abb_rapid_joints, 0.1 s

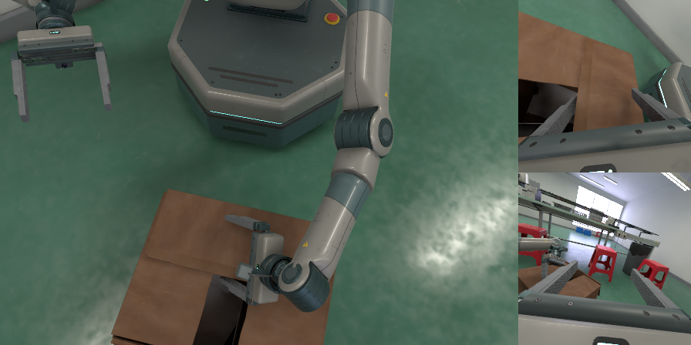R joints 31 69 -28 142 21 -40 -132, 593 -245 597, 88 46 -7, 47 -87 15, 128. L joints 64 11 -39 42 -95 102 -51, 710 66 311, -32 -63 -71, -87 -9 48, 128. Torso joints 138. Camera 954 176 1231, -43 -8 -90, -20 98 1
T_ROB_R: MoveAbsJ [30.9,68.9,-27.9,142.5,21.3,-39.7,-131.8], vmax, fine, tool0;
T_ROB_R: g_MoveTo 128.0;
T_ROB_L: MoveAbsJ [63.6,11.1,-39.3,42.0,-95.4,102.0,-51.4], vmax, fine, tool0;
T_ROB_L: g_MoveTo 128.0;
Set_torso [137.8];

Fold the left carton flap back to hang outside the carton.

T_ROB_R: MoveAbsJ [30.9,68.9,-27.9,142.5,21.3,-39.7,-131.7], vmax, fine, tool0;
T_ROB_L: MoveAbsJ [64.2,12.4,-38.7,47.1,-93.9,103.9,-46.8], vmax, fine, tool0;
